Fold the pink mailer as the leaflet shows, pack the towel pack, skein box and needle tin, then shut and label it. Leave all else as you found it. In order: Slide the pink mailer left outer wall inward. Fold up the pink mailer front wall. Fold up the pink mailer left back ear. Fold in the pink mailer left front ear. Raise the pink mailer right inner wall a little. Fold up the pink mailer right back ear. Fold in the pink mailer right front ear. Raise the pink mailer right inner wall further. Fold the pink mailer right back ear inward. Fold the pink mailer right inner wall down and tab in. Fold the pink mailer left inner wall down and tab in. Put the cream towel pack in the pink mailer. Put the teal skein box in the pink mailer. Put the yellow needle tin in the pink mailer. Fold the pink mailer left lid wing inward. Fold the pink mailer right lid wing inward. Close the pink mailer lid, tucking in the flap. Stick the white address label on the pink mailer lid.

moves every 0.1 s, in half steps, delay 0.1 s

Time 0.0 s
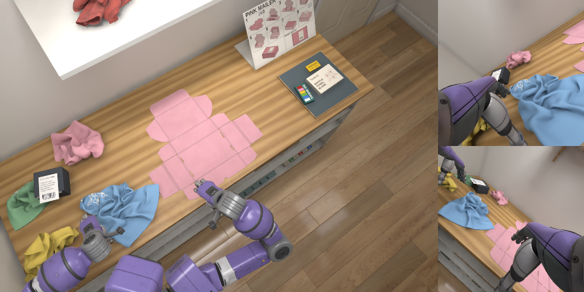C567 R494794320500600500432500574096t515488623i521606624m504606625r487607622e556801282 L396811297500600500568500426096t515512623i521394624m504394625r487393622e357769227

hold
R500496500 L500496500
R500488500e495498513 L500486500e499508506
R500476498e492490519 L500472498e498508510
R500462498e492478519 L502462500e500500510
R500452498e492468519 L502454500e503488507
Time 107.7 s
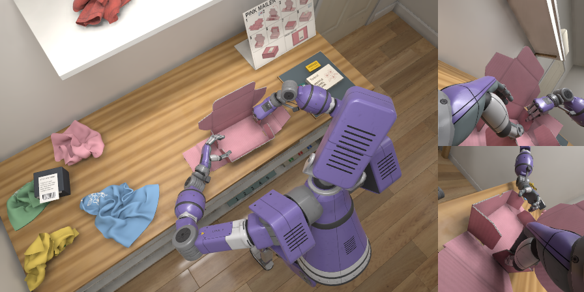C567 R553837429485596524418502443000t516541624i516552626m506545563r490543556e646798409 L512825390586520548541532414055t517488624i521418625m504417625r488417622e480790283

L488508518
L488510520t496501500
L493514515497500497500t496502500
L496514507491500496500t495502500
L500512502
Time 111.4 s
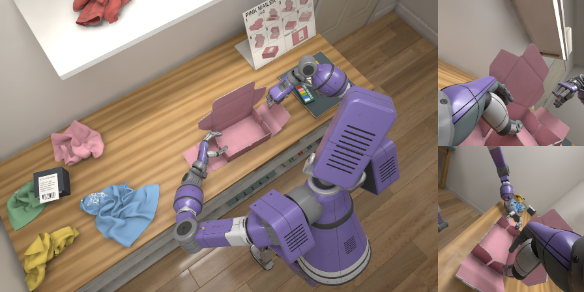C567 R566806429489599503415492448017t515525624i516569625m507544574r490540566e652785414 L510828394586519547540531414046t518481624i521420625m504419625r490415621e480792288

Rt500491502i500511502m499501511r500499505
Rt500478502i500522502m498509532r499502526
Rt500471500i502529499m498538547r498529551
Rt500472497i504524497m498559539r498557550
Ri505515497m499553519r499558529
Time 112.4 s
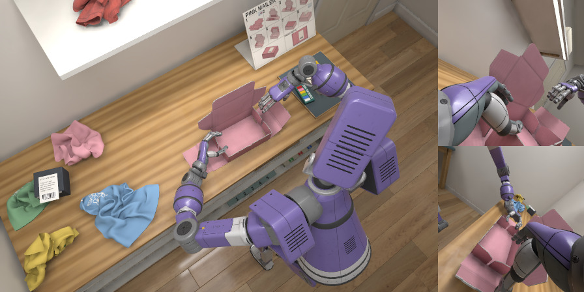C567 R566806429489599503415492448096t515488623i521606624m504606625r488606621e652785414 L510828394586519547540531414047t519481624i521419625m504419625r490415621e480792288

R518506512496500499500t500504501i500499500m500499500r500497500
R549514529492500500500t500503501i500497501m500497500 Lt496506500
R572520544488500499500t500506501i500494501m500495500r500495500 Li500499500
R580520548485500501500m500495500r500496500
R585526551488500499500t500506500i500494500m500495500r500495500
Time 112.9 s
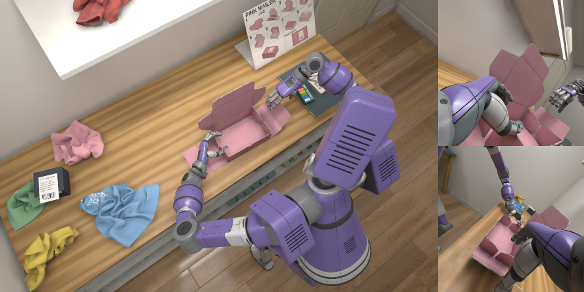C567 R579809436488599495415487448092t515494624i521600625m504601625r488601621e659784412 L510828394586519547540531414048t519482624i521418625m504418625r490415621e480792288

R587534552i500496500m500495500r500495500
R570552544t500505500i500495500m500495500r500495500
R538574524t500504500i500496500m500495500r500495500e515510489
R509572506t500504500i500498500m500499500e504514491
R498542500t500513501i500493501m500497500
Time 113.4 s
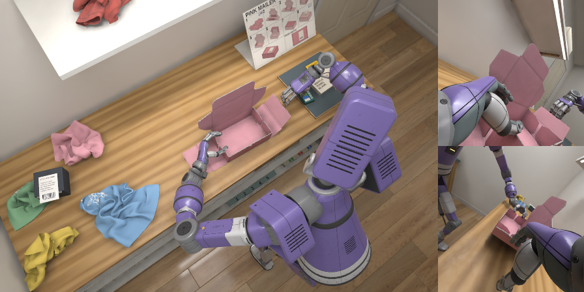C567 R593824444488599492415486449078t515500624i521593625m504594625r488594621e664786409 L510828394586519547540531414049t519482624i521418625m504418625r490415621e480792288

Rt500503500i500498500m500499500
Rt500498500i501500500m500498500
R500500500t500497500i500500499m500496500r500496500
Rt500504500i500498500m500499500
Rt500501500i500498500m500498500r500498500
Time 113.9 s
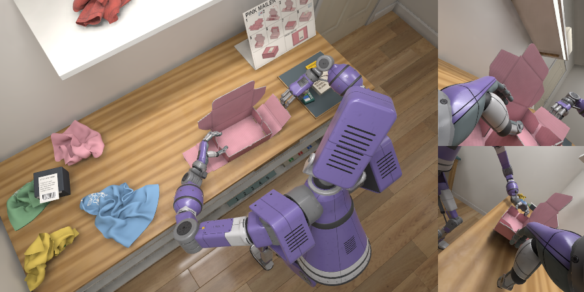C567 R593825444489599493415486449071t515504625i521590625m504591625r488591621e664786408 L510828394586519547540531414049t519482624i521418625m504418625r490415621e480792288

Rt500504500i500497500m500498500r500499500
Rt500498500i499500500
Ri500501500
Ri500501500
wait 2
R465490480497502505500
R432476463496502507500
R418460452497500505500
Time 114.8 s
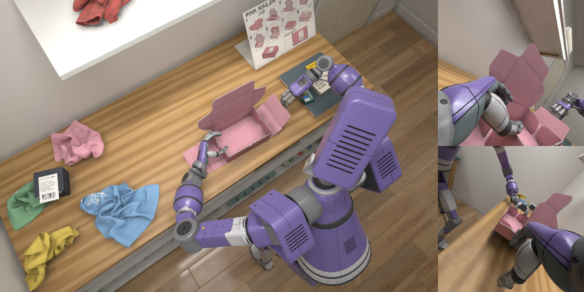C567 R588823441486599491415484450069t515505625i521589625m504589625r488590621e663787409 L510828394586519547540531414049t519482624i521418625m504418625r490415621e480792288

R424454455499500504500m500501500
R424460455497500505500
R422476454496500507500
R420494454494500511500
R420512454493500513500m501501500
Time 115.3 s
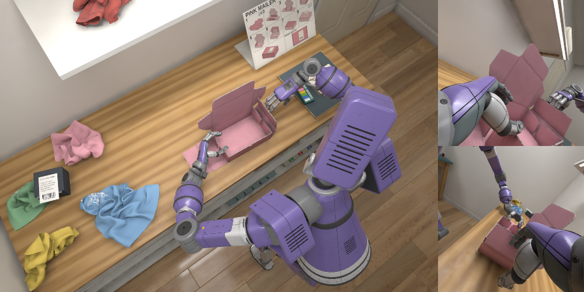C567 R568814430482598490416479450069t515505625i521589625m504589625r488590621e653791411 L510828394586519547540531414049t519482624i521418625m504418625r490415621e480792288

R433532461491500512500e469532493
R446544468493500513500t500501500i500499500m500499500r500498500
R465546480494500511500t500502500i500498500
R478544487494500509500t500510500i500494500m500497500r500497500 L503510497
R485542493494500509500t501520499i500488500m500494500
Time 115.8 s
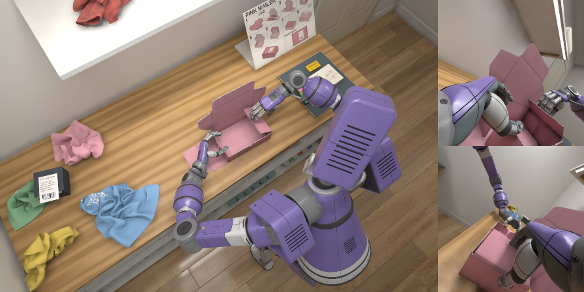C567 R554823421472594483419467452066t515506625i521587625m504588625r488588621e648799408 L510828394586519547540531414049t519482624i521418625m504418625r490415621e480792288

R489542494496500507500t502528496i500484499m500491499 L503510495
R491538496502500498500t500494500i500504500m499500500
R491540494506500489500i500507500m500502500r500498500
R491540496510500484500t499484501i500510500r500499500
R494534499512500482500t500495500i500503500m500499501r500497500 L500510498
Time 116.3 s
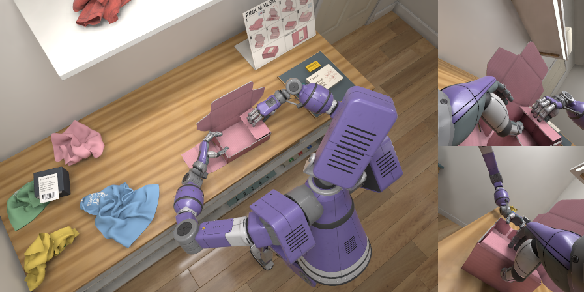C567 R552832419473595483419468451059t515511625i521584625m504585625r488586621e645802406 L510828393586519547541531414051t519484624i521418625m504418625r490415621e480792287

R498526500510500484500t500501500
R500522500510500484500t500502499i500498500m500500501r500497500 L500512500
R500516502510500484500t500504500i500495500m500501500
R500514502509500486500i500498500m500498500r500496500 L500514500498500500500
R502514502507500485500t500506500i500497500m500496499
